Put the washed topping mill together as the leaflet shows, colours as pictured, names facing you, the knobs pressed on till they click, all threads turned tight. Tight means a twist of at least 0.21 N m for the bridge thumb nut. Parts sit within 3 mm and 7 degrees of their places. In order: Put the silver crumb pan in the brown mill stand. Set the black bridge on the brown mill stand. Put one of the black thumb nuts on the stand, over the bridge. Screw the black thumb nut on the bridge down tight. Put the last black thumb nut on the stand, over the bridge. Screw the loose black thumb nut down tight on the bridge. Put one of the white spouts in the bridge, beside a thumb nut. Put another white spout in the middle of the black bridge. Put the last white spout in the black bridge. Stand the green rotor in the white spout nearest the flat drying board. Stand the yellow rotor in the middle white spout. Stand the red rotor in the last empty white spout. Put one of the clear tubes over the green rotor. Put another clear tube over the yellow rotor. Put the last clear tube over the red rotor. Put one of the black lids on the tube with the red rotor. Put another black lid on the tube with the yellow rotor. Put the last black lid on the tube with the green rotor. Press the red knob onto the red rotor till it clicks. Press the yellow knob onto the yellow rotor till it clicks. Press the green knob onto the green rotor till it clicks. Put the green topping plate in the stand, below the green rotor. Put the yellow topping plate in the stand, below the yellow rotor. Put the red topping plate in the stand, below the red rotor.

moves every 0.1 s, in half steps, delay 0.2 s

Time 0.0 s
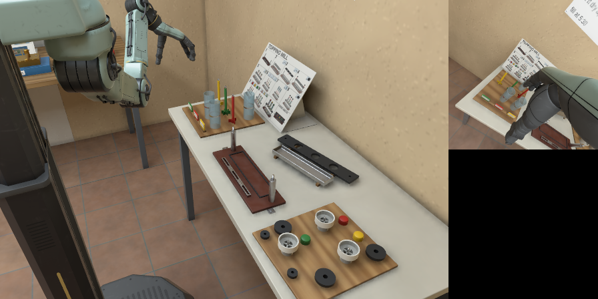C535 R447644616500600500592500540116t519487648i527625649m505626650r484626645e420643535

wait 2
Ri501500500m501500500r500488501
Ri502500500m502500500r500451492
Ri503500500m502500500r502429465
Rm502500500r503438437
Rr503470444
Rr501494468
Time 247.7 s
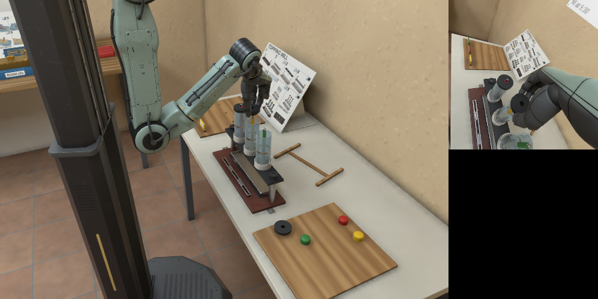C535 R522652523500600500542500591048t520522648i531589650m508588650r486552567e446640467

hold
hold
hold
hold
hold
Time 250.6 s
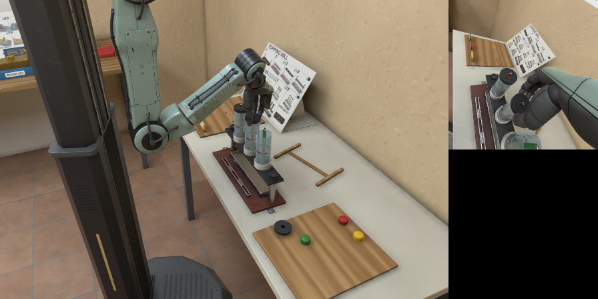C535 R524661523496600498542503591048t519522648i531589650m508588650r486552567e446640467

R496506497
R498506500
hold
hold
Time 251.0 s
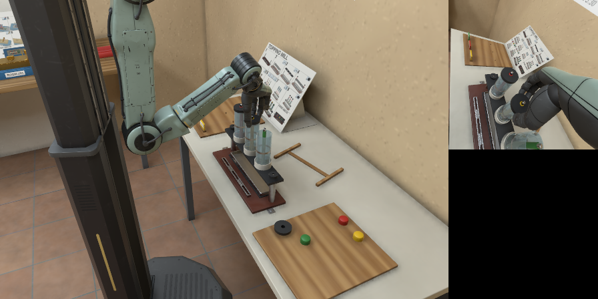C535 R523662522500600500542500591048t519522648i531589650m508588650r486552567e441639465

R500502500
hold
Rt501514498i499492499m500494499
Rt500505500i500497500m500498500
Rt500499500i500501500m500501500
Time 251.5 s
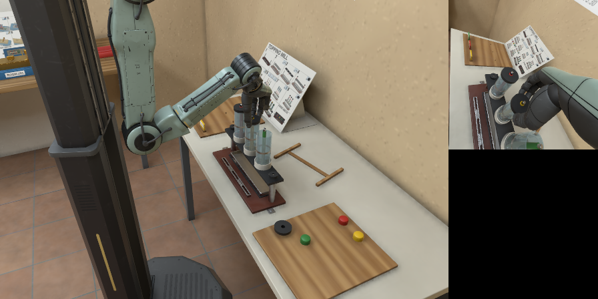C535 R523662523500600500542500591049t519521649i531590650m508588650r486552567e441639465

hold
Rt500499500i500501500m500501500
Ri500501500m500501500
Rt500497500i500503500m500503500
Rt500496500i500505500m500505500
Ri500503500r500500501
Rt500499500r500498505
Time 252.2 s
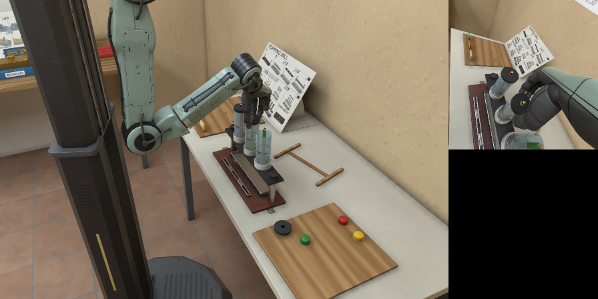C535 R523663522500600500542500591054t519519649i531593650m508591650r486552567e441639465

Rr501496508
Rt501501500r501497508
Rr501499507
Rr500500505
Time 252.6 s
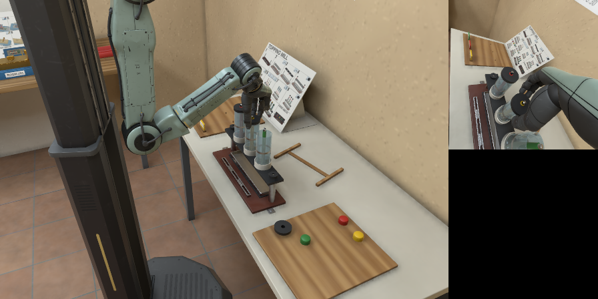C535 R523663522500600500542500591059t519517649i531595650m508595650r486549573e441639465

hold
R500496500t500499500i499501500m500502500
R500478500t500497500i499503500m500503500r500500501
R503458496
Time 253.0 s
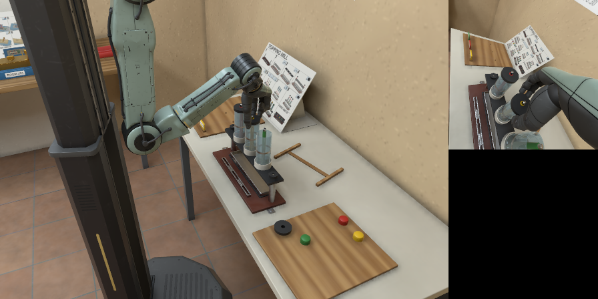C535 R523663522500600500542500591059t520517649i531595650m508595650r487549579e441639465

R515444484500506500500t500498500i500502500
R528442468500512500500
R542466442500520500500
R550498421500526502500
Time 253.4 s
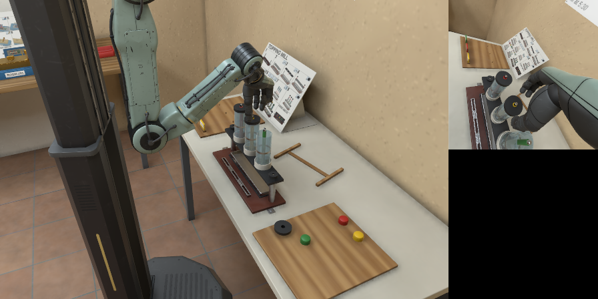C535 R524655521500600500543500590064t519515649i530598650m508597650r487549580e445640467

R547522411500528502500
R542536410498528500500
R535546411496528499500
R531548410496528499500
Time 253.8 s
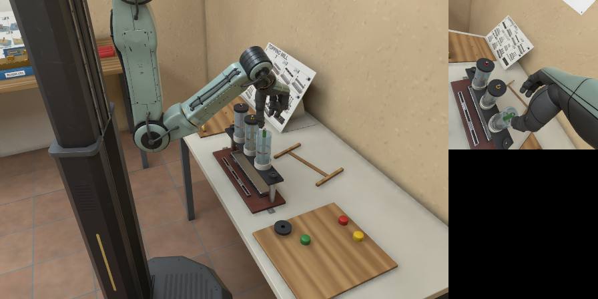C535 R535653503500600501561499580064t519515649i530598650m508598650r487549580e448640469

R525552409498526500500
R523556411498526500500
R519558412498526500500
R515562413496524499500
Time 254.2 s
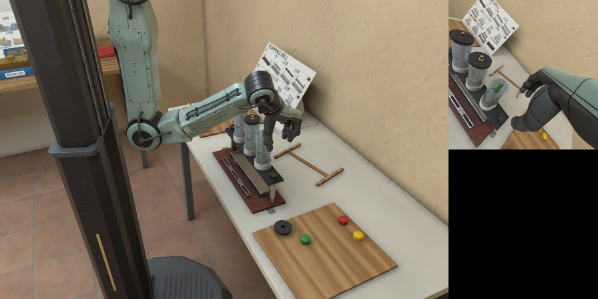C535 R541664484499600501575500566064t519515649i530598650m508598650r487549580e444640470

R508568416496524499500
R505572422498522500500
R500580429498520500500
R496586437496518499500
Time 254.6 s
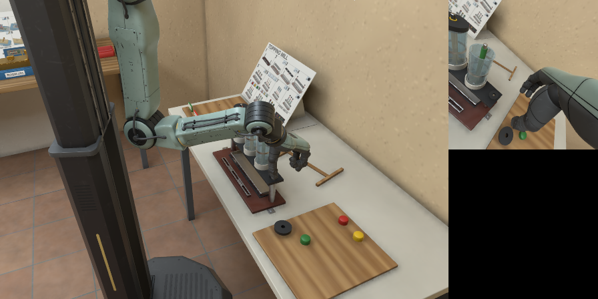C535 R544677465499600501586500551064t519515649i530598650m508598650r487549580e443640473

R495592448496514499500
R493594460498512500500
R494586477498508500500
R496574489
